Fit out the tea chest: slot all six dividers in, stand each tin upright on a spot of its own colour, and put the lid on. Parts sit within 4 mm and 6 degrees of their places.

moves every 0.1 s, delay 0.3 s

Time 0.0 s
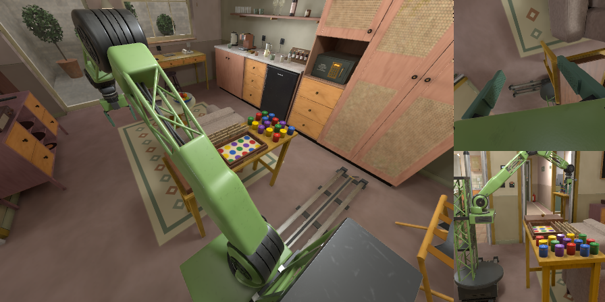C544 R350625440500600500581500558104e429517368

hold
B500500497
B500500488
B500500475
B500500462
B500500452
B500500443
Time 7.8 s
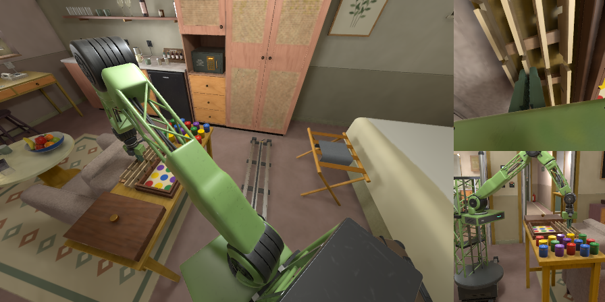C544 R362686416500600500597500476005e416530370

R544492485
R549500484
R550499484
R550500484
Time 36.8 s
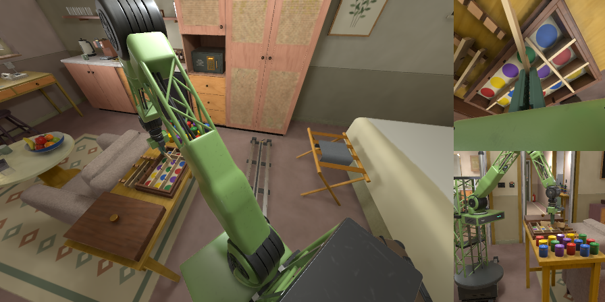C544 R401672419500600500565500576005e442511373

R513500487500481500500
R513502488499482499500
R511504489499487499500
R510507490500493500500
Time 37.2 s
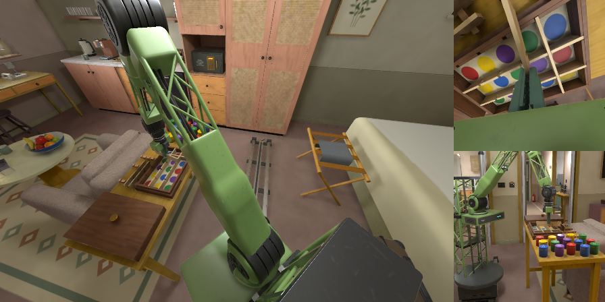C544 R406672413499600501540500592005e444508371

R506505494
R502503498
hold
R500500500
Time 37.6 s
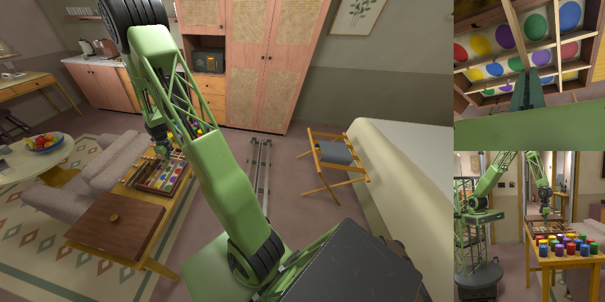C544 R411674409500600500524500597005e445507370

hold
hold
hold
R500509500500499500500
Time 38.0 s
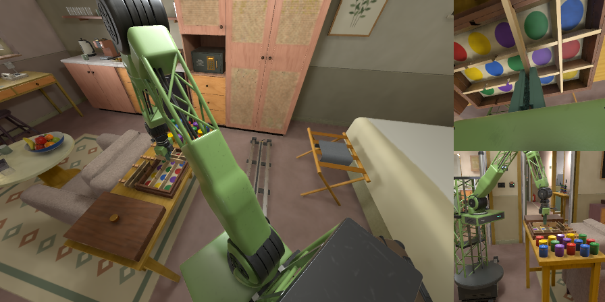C544 R411675408500600500525500597005e445507370

R500518499
R500519500
R500513500
R500511500
R501511500
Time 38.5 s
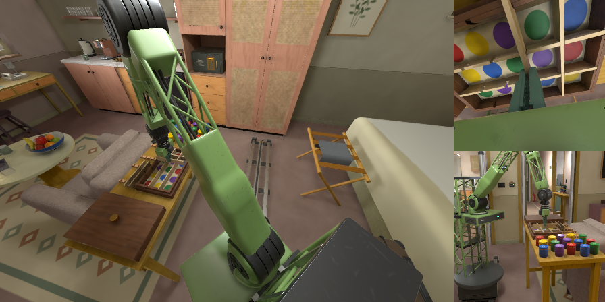C544 R411678408500600500524500597005e443510372

R500509500
R500508500
hold
hold
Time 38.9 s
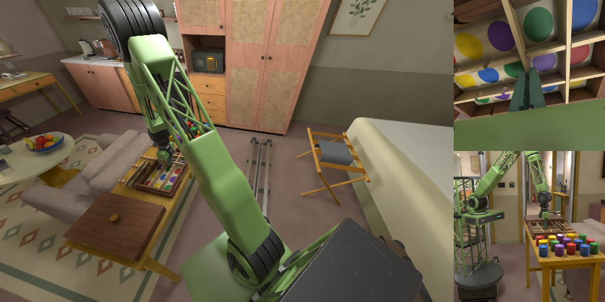C544 R411683408500600500524500597005e441513375

hold
hold
R500501500500500500514
hold
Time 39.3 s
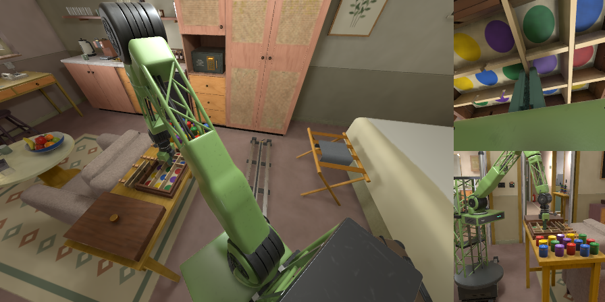C544 R411685408500600500524500597005e440514376

hold
hold
hold
hold
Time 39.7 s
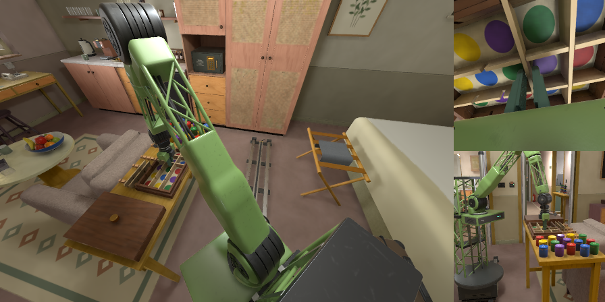C544 R411685408500600500524500597019e440514376

R500491500
R499482500500499500500
R495480499500493500500
R490486499500487500500
R486491498500484500500
